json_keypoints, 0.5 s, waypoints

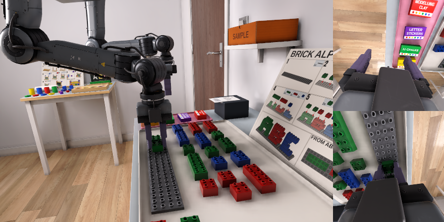R 277 -255 802, 0 1 -100, -99 -11 0, 30. L 320 140 881, 0 0 -100, 0 -100 0, 94. Base. Camera 323 -821 1062, -2 96 -28, 100 0 -7
{"right": {"points": [277.4, -255.4, 922.4, 301.8, -251.8, 802.3, 251.8, -257.5, 802.5]}, "left": {"points": [319.5, 140.1, 1000.6, 319.5, 83.2, 880.6, 319.5, 197.2, 880.6]}, "base": [0.0, 0.0, 0.000]}

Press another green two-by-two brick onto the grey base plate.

{"right": {"points": [275.9, -253.6, 917.5, 293.7, -251.1, 797.5, 257.6, -255.2, 797.5]}, "left": {"points": [319.5, 140.1, 1000.8, 319.5, 83.1, 880.8, 319.5, 197.1, 880.8]}, "base": [0.4, -0.5, 0.000]}
